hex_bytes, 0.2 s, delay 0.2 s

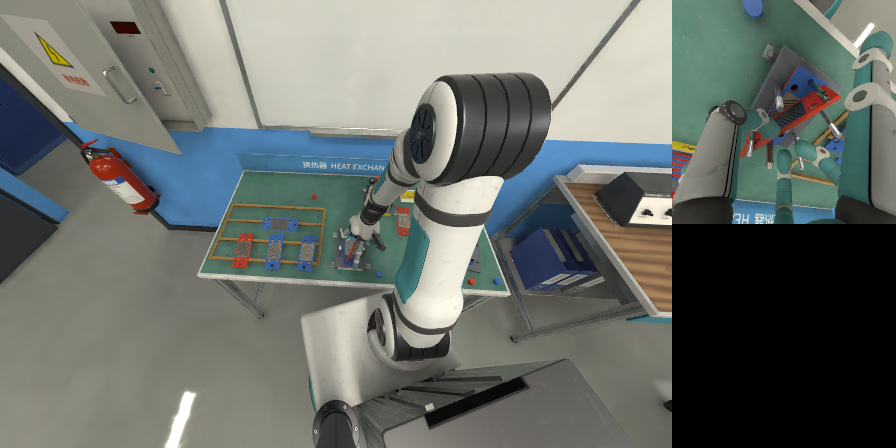R 83 726 444, -15 99 8, -88 -17 44, 26, tips 0 -21 132, 110 -36 132, 12 17 133, -12 17 132, -112 -37 130. Base. Camera 828, 0 82 58, 100 0 0

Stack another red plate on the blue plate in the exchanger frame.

7FC8018857E98117E6D6380080080080080080080F8017FF800800800800800800800800800
